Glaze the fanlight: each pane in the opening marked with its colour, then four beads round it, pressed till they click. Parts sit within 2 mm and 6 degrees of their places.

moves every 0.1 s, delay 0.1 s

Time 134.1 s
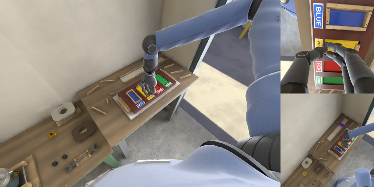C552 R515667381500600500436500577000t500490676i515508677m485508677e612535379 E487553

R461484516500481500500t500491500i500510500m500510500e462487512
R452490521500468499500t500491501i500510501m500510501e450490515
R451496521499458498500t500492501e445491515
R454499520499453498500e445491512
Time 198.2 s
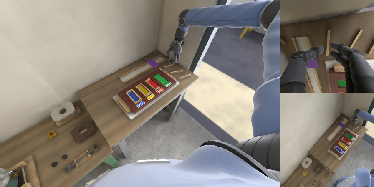C552 R568667468494599511549513414020t500478676i515520678m485520678e627541372 E487553

R498517501
R498520501e490511506
R499519500
R499514499
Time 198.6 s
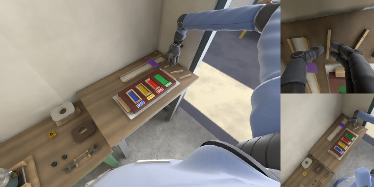C552 R567674469494599511549512414020t500478676i515520678m485520678e625544373 E487553

R499509498
R499504498
R499500499
R499500499
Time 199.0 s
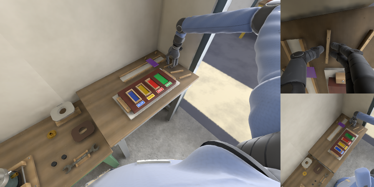C553 R567678469494599511549513414020t500478676i515520678m485520678e624546374 E487553

hold
hold
Rt500504500i500496500m500496500
hold
Rt500504500m500496500
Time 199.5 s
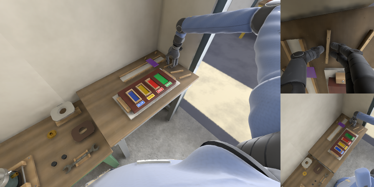C552 R567678469494599511549512414016t500480676i515518678m485519678e624546374 E487553

Rt500504500i500496500m500496500
Rt500504500m500496500
Rt500504501i500496501
Rt500499500m500501500
